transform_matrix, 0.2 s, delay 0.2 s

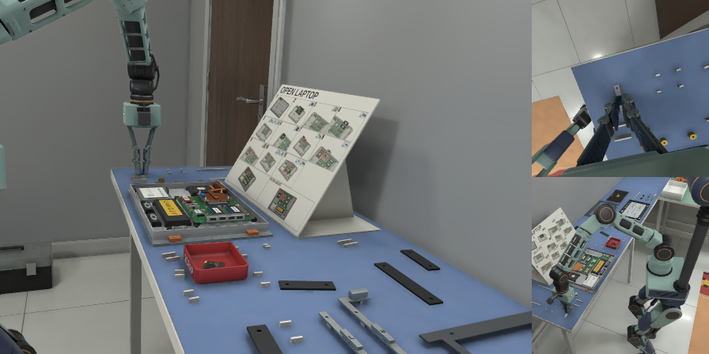R 525 241 15, 0 0 -100, 95 -31 0, 8. Base. Camera -89 -987 329, 65 73 -23, 76 -65 7
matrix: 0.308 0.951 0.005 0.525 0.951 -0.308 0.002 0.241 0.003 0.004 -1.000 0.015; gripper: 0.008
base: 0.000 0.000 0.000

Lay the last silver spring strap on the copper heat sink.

matrix: 0.308 0.951 0.005 0.524 0.951 -0.308 0.002 0.240 0.003 0.004 -1.000 0.022; gripper: 0.000
